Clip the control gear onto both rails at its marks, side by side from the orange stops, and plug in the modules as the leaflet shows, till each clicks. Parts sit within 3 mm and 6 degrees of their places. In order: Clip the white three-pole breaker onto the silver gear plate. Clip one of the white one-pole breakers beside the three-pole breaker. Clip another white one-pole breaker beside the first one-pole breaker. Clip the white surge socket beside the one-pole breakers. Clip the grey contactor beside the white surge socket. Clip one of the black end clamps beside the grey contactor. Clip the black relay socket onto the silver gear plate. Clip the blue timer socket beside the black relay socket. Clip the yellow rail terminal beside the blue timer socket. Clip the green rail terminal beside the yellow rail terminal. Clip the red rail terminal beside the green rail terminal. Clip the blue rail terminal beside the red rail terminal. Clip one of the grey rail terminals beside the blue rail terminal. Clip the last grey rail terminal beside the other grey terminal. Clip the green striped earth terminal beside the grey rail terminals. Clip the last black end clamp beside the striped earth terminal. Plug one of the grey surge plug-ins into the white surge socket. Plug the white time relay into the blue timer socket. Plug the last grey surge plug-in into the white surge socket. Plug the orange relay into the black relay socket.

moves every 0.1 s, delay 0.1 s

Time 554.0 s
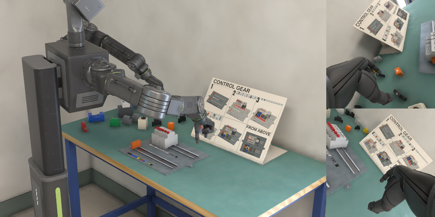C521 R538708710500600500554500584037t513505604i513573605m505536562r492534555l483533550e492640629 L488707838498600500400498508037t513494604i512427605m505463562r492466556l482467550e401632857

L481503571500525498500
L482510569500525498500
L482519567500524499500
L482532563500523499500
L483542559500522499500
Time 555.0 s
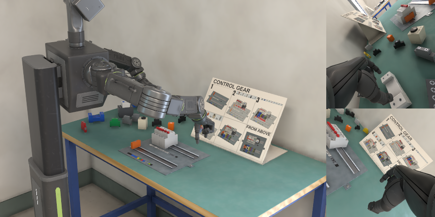C521 R538708711500600500554500584037t513505604i513573605m505536562r492534555l483533550e492640629 L478729879500600498416501554037t513494604i512427605m505463562r492466556l482467550e406655854

hold
hold
hold
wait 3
L500499498
hold
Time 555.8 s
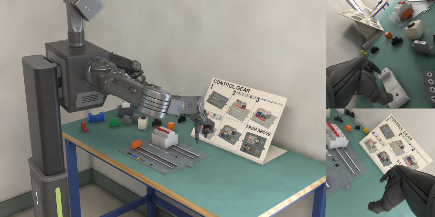C521 R538708711500600500554500584037t513505604i513573605m505536562r492534555l483533550e492640629 L478732879500600499416500555037t513494604i512427605m505463562r492466556l482467550e407657853

hold
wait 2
Lt500501500i500497500m500500501
Lt500510500i501488498m499497510r500501504l500500501
Lt499523496i503475492m498478530r498493524l500500513
Lt499529489i504470487m498445531r496464540l497482534
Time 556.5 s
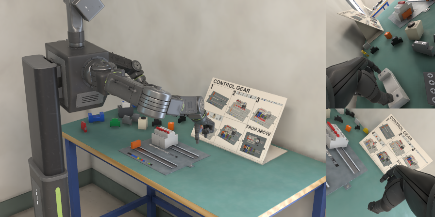C521 R538708711500600500554500584037t513505604i513573605m505536562r492534555l483533550e492640629 L478731879500600499416500555055t513505604i514415603m504459576r492467564l482468553e407657853

Lt499525486i504475487m499433516r494432529l492448533
Lt499515489i503486491m500452500r499432507l489430506
Lt501507493m500477494r501461494l494447486
Lm500491496r503483491l500479486
Ll502494493
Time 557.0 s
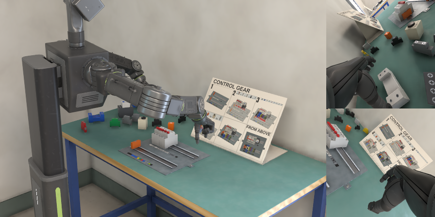C521 R538708711500600500554500584037t513505604i513573605m505536562r492534555l483533550e492640629 L478731879500600499416500555081t512530590i518390590m503393593r488394591l473399575e407657853

L499502499t500495505i500507505m500505505r501505505l503505505
L499507499501500500500t500490509i500512509m500512509r500511509e506501499
L498512498t500489509i500512509m500513509r500512509
L498515499t500491505m500506503r500506504l500504503
L497513499i500505503m500504502r500504502
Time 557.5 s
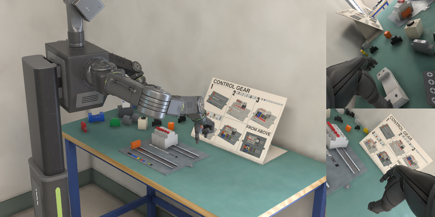C521 R538708711500600500554500584037t513505604i513573605m505536562r492534555l483533550e492640629 L478735879500600500416500555081t513520599i518402599m503402601r489402598l476405580e408658853

L498508499t500501500i500502501m500501501
Lt500499500i500505502m500504502
Lt500503499i500501501m500501501
L499500499t500498501i500499500
Lt500492502i500503501m500502500
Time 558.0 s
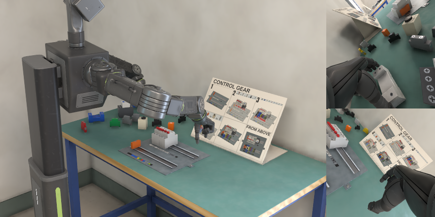C521 R538708711500600500554500584037t513505604i513573605m505536562r492534555l483533550e492640629 L477737879500600500416500555081t513519599i518406601m503405602r489404599l476406581e409659852

Lt500496502i500503502m500502502r500502501l500503502
Lt500494503i500508504m500508503r500507504l501507505
Lt500492503i500511503m500511502r500511503l501510507
Lt500490503i500507502m500510501r500511502
Lt500498500i499500500m500497500r500504501l500503502
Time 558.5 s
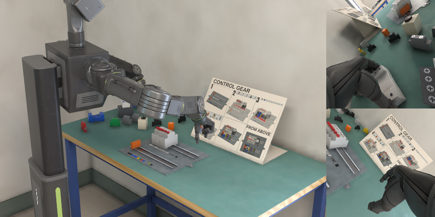C521 R538708710500600500554500584037t513505604i513573605m505536562r492534555l483533550e492640629 L477737878500600500416500555081t513511602i518414604m503414604r489415602l477415588e409659852

Lt500488502i500504501m500498500
Lt500478503i500511503m500502501r500499500
Lt500476503i500513503m500505501r500501500
L499498499i499515504m500507501r500503500
L500493498500499500500i499516504
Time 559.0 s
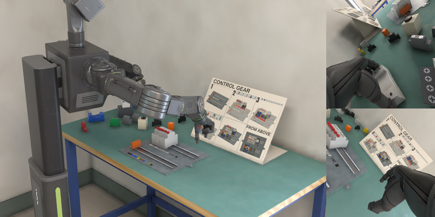C521 R538708711500600500554500584037t513505604i513573605m505536562r492534555l483533550e492640629 L477737879500600500416500555081t512508603i518411604m503411605r489414602l477416588e409659852

L501486495
L503473487500496500500r501501500
L506461477500492500500
L510451463500487500500
L514445450500484500500e474457510
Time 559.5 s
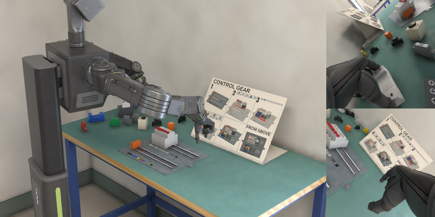C521 R538708711500600500554500584037t513505604i513573605m505536562r492534555l483533550e492640629 L479727873499600501412499548081t512508603i518412605m503412605r489416602l477416588e401651856

L517444441500481499500e481452507
Re502500502 L518446436499480499500t502477503e491452503
L519453432499479499500e501459500
L520462429498477499500e511468498
L521475426499476500500e524478496
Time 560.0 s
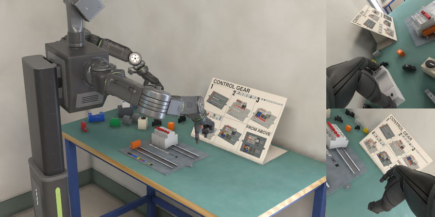C521 R538708710500600500554500584037t513505604i513573605m505536562r492534555l483533550e492640629 L487707848499600501403499522081t513509603i518412605m503413605r489416602l477416588e397633857

L523485423499475499500
L524493422499474499500
L525496421499474498500
L525497421499474498500
L525497421499474498500e572511473
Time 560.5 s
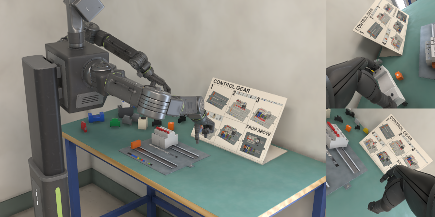C521 R538708710500600500554500584037t513505604i513573605m505536562r492534555l483533550e492640629 L497703817498600501401498488081t513509603i518412605m503413605r489416602l477416588e415632853

L524498421499473498500e578505463
L524498421499473499500e582496450
L523499420500474499500e583483435
L523500421500474499500e579474421
L521507426500476499500e569475413
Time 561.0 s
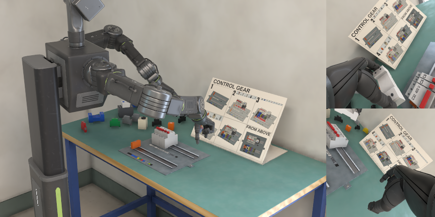C521 R538708710500600500554500584037t513505604i513573605m505536562r492534555l483533550e492640629 L506703789499600499410499456081t513509603i518412605m503413605r489416602l477416588e447630833

L519517434500478499500e554499421
L514534448500483499500e538534440
L509549463500488499500e523555459
L504560479500493499500e511565474
L501562490e501565485
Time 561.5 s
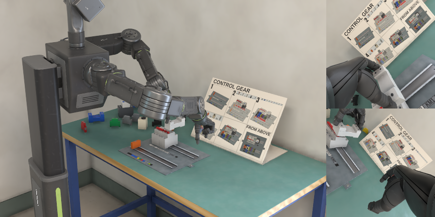C521 R538708710500600500555500584037t513505604i513573605m505536562r492534555l483533550e492640629 L513717765499600500425499434081t513509603i518412605m503413605r489416602l477416588e463640809

L499551497e496555492
L498537500t500477502i499514503e495541495
L498521501e496523498
Le497513500
hold
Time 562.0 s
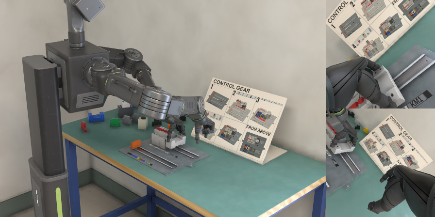C521 R538708710500600500554500584037t513505604i513573605m505536562r492534555l483533550e492640629 L514732764500600500426500433081t512509603i518413605m503413605r489416602l477416588e461655807

L498501501
hold
hold
L494500506497499497500
L490502511494499494500
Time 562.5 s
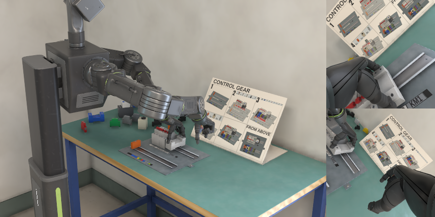C521 R538708710500600500554500584037t513505604i513573605m505536562r492534555l483533550e492640629 L513732764500600500426500433081t512509603i518413605m503413605r489416602l477416588e461656808

L490504511494499494500
L493506507
L496508503m500505501r501504501
L498510501
L498513501e500506496
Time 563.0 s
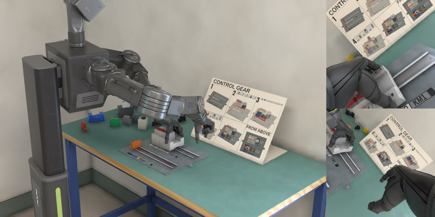C521 R538708710500600500554500584037t513505604i513573605m505536562r492534555l483533550e492640629 L511735767506600494427500432081t513509603i518413605m503413606r490416602l477416588e458658813

L498513500e501506494
L498513501
L499511501t500475502i499513503r500503500l500501501
L499504501
L499498500
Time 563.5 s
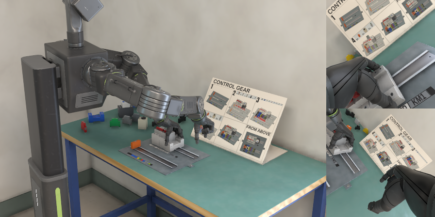C521 R538708710500600500554500584037t513505604i513573605m505536562r492534555l483533550e492640629 L511736766507600494426501432081t513509603i518412605m504413606r490416602l477415587e458658812

L499497500r500501500l500501500
L499497500
Ll500496498
Ll500495497
hold
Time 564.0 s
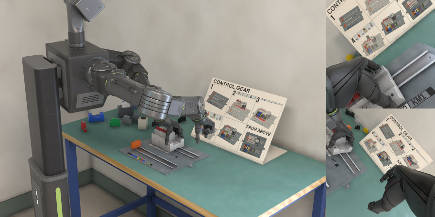C521 R538708710500600500554500584037t513505604i513573605m505536562r492534555l483533550e492640629 L511735766506600494427500432081t513509603i518413605m503412606r489416602l476413586e458658812

Ll500501501
Lt500488502i500506502m500503500
L499498501t501500500i500499500m501500500r500501500l499499499
L499497501t500501500m500499500r500499500l500498499
Lt500501500i500499500m500498500r500498500l500497498
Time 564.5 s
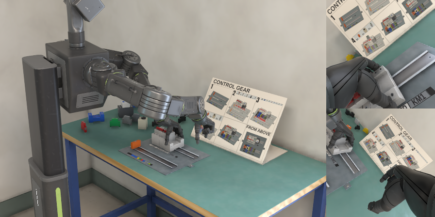C521 R538708710500600500554500584037t513505604i513573605m505536562r492534555l483533550e492640629 L512735766506600494427500432081t513511603i518411604m504411606r489415602l476411585e458658812

L498494501t500501500i500498499m500497499r500497500l500497498e502494500
L498491502t500502499i500496498m500497498r500496500l500497498e503490500
L495481506500501500500t500507497i500491495m500492495r500489496l500494496e503476506
L490469514500502500500t500506496i500492495e500463515
L483459526500503500500t500505497i500493496m500496498e494448526
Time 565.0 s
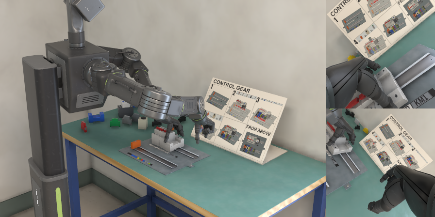C521 R538708710500600500554500584037t513505604i513573605m505536562r492534555l483533550e492640629 L511730768506600494426501433081t513517600i518408603m504404601r489405599l477406582e459651814

L475455539500505501500e484445538
L468459551501506501500i500496497e472449546
L462469561501508501500t500500499e459459553
L458480567501508502500t500499500i500497498e446472559
L455490570501509502500i500498498e435484560
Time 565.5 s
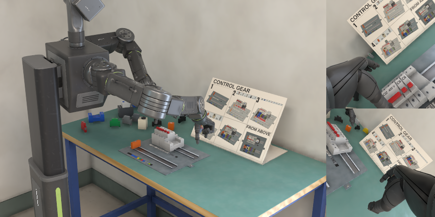C521 R538708710500600500554500584037t513505604i513573605m505536562r492534555l483533550e492640629 L499715788505600495421501439081t513518599i518406602m504403601r489403598l477406581e447632833

L454495572501509502500i500498498e426493556
L454498572501509502500i500497498e414505553
L454499572502509501500e402516547
L453500573502509501500e392525538
L453500574502509501500e390523524
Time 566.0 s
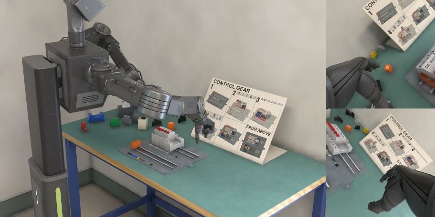C521 R538708710500600500554500584037t513505604i513573605m505536562r492534555l483533550e492640629 L481714817503600496413500450081t513517599i518407603m504403601r489403598l477406581e412635854

L453500574502509501500e397515511
L453500574502509501500e406508500
L454500574502509501500
L455501573502509500500i500497498
L456502572502509500500i500497498
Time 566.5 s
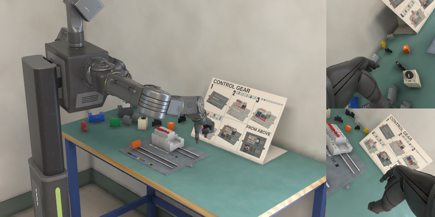C521 R538708710500600500554500584037t513505604i513573605m505536562r492534555l483533550e492640629 L463714847501600497408500462081t513517599i517407603m504403601r489403598l477406581e375639856

L459506567502509500500i500497498
L464511558502508500500
L472515545502506500500
L481516530
L489513517i500497497
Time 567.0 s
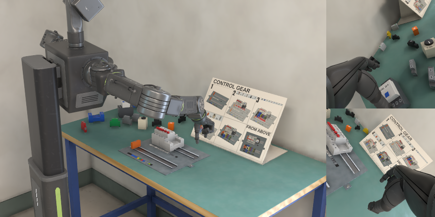C521 R538708711500600500554500584037t513505604i513573605m505536562r492534555l483533550e492640629 L450720869501600499404500472081t513517599i517407603m504403601r489403598l477406581e362640852

hold
hold
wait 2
Li501496497
Lt500499501i500497498m500506501r500501501
Lt500497502i498500500m500528499r500515502l500507504
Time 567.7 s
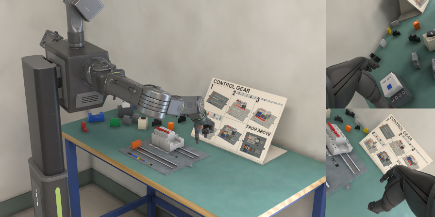C521 R538708711500600500554500584037t513505604i513573605m505536562r492534555l483533550e492640629 L449721871500600499404500472081t513517599i517407602m504403601r489403598l477406581e363640852

Lt500495503i496503501m500548484r501549493l502531509
Lt500494503i496504501m501549467r502559468l505556492
Lm502530465r502541459l505552467
Lr501515470l502527461
Ll501505478
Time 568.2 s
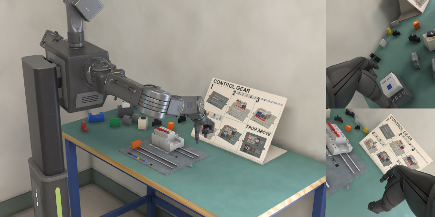C521 R538708711500600500554500584037t513505604i513573605m505536562r492534555l483533550e492640629 L449721871500600500404500472062t513511603i513411604m505462568r491465565l481467565e363640852

Lm500501497r500500497l500499492
Lr501500498
Ll501500498
Lr500500497l501500499
Lr500500497
L499500499t500492501i500508501
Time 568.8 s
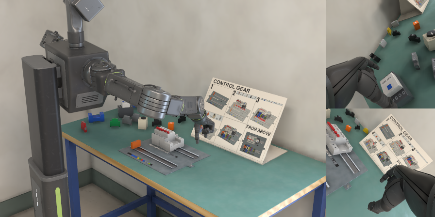C521 R538708711500600500554500584037t513505604i513573605m505536562r492534555l483533550e492640629 L449721871500600500404500472061t513511603i513411604m505463563r492466557l482467550e363640852

L499502498500501500500t500487501i500514501
L500506497t500485501i500516501
L500512497t500496501i500504501
L500516497501501500500t500488500i501512500m500500498r500500499l500500499
L500516498t500495500i500503500m500500499r499500500l500500499
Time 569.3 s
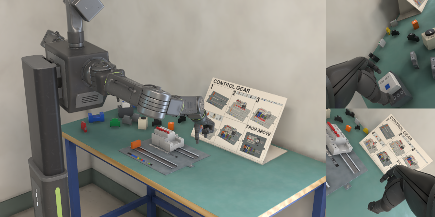C521 R538708711500600500554500584037t513505604i513573605m505536562r492534555l483533550e492640629 L449724870500600500404500473038t513496605i513428606m505463562r492466555l482467550e364641852

L500513498t500491500i500508500m500500499r500500499
L499508499t499501500i499497500m500500501r500500501l500500501
L499504499t500502500
hold
hold
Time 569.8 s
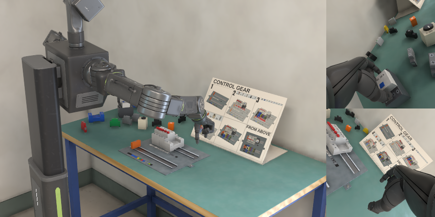C521 R538708711500600500554500584037t513505604i513573605m505536562r492534555l483533550e492640629 L449728870500600500404500473033t513492605i512430605m505463563r492466556l482467550e366641853

Lr500500499
hold
Lt500496500i500505500
Lt500490500i500511500
Lt499489500i500512500
Lt499491500i500505500
L499496499t500496499i501506499l500500499
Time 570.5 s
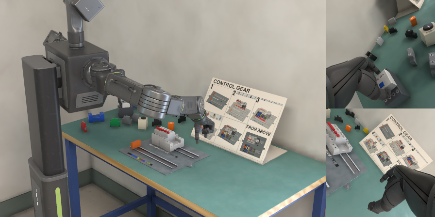C521 R538708711500600500554500584037t513505604i513573605m505536562r492534555l483533550e492640629 L449728870500600500404500473023t512485605i512436606m505463562r492466555l482467550e366641853

L499489499t501487497i502516496m500500498r500500498l500500498
L501478497t502478493i503525492m500500497l501500498
L505463491500499500500t502475493i503525492r500500497l501500498
L511451481500498500500t503473492i504526492m500500497l501500498
L518443469499497500500r500500498
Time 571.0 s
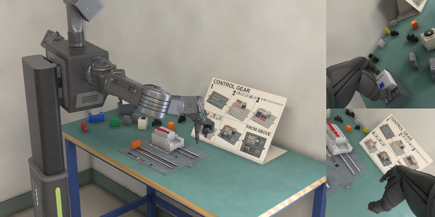C521 R538708711500600500554500584037t513505604i513573605m505536562r492534555l483533550e492640629 L450719868500600500404500472021t513485604i512438605m505463559r492466552l483467548e362640852

L525443458500495500500m500500497r500500498l500500498
L532447450500494500500t502474493r500500498
L536458442500493500500
L539470437500493500500m500500498r500500498l500499498
L541481432500492500500
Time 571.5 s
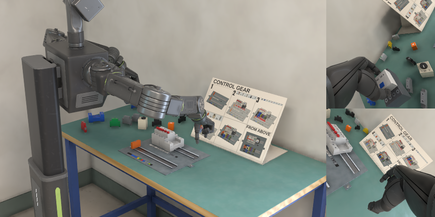C521 R538708711500600500554500584037t513505604i513573605m505536562r492534555l483533550e492640629 L464699846500600500407500463021t513485605i513438605m505463555r492467549l482466545e369637854

L543490430500492500500
L544495428500492499500m500499498r500499499l500499499
L544498427499492499500
L544498426499492499500e598497489
L544498426499492499500e602485477
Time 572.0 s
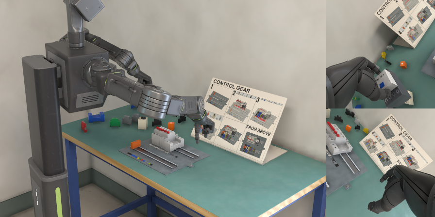C521 R538708711500600500554500584037t513505604i513573605m505536562r492534555l483533550e492640629 L483698817499600500412499453022t513485605i513438605m505462553r492466548l482465543e403636857

L544498426499492499500r499499499e605469461
L544498427500492500500e601458448
L544497428500492500500e595452431
L543497428500492500500e583458423
L543497428500492499500e571468417
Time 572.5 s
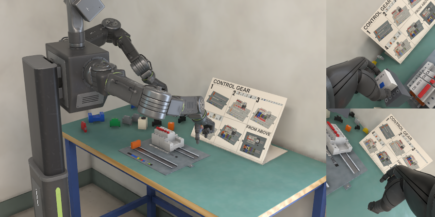C521 R538708710500600500554500584037t513505604i513573605m505536562r492534555l483533550e492640629 L499698791499600499417499444022t513485605i513438605m505462553r491465547l482465543e442621836

L543498428500492499500e559486419
L541500430500492499500e548513431
L538505434500492499500e539534441
L532517444499494499500e531547450
L524533458499495499500e523549457
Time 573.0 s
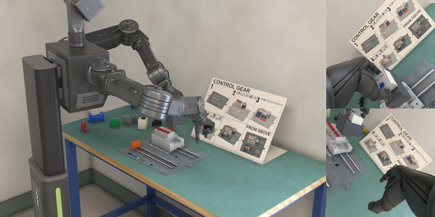C521 R538708710500600500554500584037t513505604i513573605m505536562r492534555l483533550e492640629 L517701762499600500425499434022t513485605i513438605m505462553r491465547l482465543e462625808

Re501500501 L515547473e514553469
L507555486e507557481
L502553494e501555490
L499542499e498545495
L498528501e497531498
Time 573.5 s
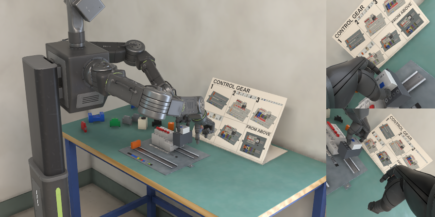C521 R538708710500600500554500584037t513505604i513573605m505536562r492534555l483533550e492640629 L521719756499600499426499433022t513485605i513438605m505462553r491465547l482465543e465646800

hold
hold
hold
L498499501
hold
